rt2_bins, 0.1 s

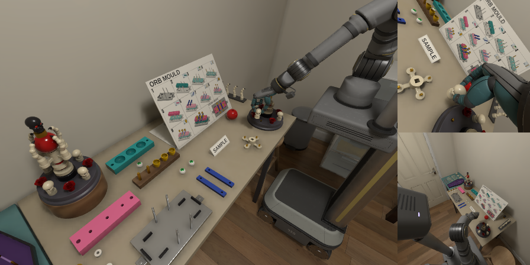R 349 324 925, -1 1 -100, 94 34 -1, 10, tips 13 23 104, 13 54 105, 6 38 53. Base. Camera 83 1041 1400, 49 -59 -64, -77 -64 0

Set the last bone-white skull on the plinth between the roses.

0 128 119 122 128 129 119 255 128 128 128 128 128 128 128 128 128 128 128 128
